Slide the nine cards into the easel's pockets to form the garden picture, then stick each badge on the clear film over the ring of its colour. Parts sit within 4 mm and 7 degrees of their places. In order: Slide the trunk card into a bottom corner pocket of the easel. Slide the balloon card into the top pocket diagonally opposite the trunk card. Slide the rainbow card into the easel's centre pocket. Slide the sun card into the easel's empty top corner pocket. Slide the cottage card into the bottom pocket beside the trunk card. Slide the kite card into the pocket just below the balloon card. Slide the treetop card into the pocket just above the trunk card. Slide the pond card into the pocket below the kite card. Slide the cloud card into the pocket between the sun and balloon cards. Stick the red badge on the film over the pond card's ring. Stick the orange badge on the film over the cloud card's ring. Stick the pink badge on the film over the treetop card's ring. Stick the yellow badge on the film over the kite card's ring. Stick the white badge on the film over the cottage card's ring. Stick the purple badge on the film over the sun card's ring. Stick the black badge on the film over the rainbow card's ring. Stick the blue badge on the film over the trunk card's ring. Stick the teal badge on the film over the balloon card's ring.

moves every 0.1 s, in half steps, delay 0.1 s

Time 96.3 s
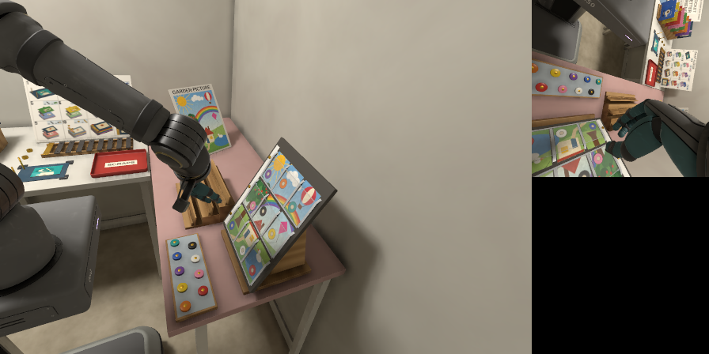C534 R480590356559576527427536557022t512520606i517561607m503548601e404507325

Rt500471498i496527497m502488465
Rt501479497i497518496m501496475
Rm500500488
Rm500500495
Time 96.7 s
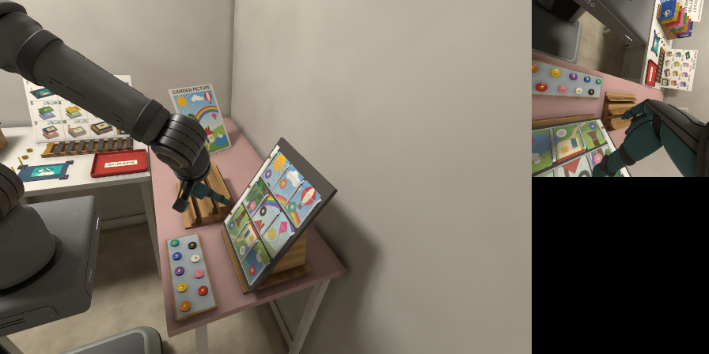C534 R480590356559576527427536557058t513492604i513588604m505536566e404507325

Rm500500497
R501502497t500506501i500497501
R499516492498500505500t500510498i500491500
R499532485495500510500t500512493i500489497
R499548479493500515500t500512488i500488491
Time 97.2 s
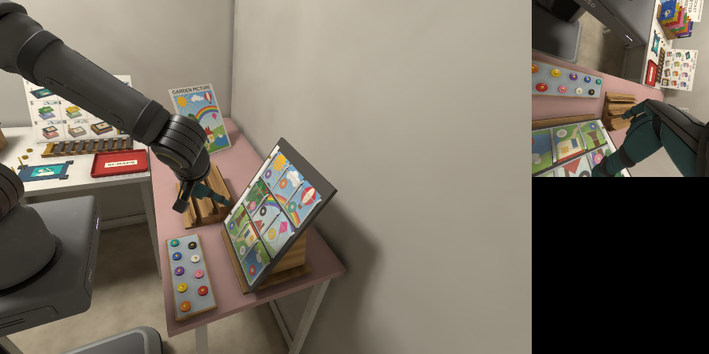C534 R480592356558577526426536557048t513498604i513582605m505536563e406508325

R499556475492500520500t500511488i500489487
R498564471491500522500t500512492i500490490e555518516
R498570467490500525500t500509496i500490495
R496572467489500528500t500500499i500499499m500500499
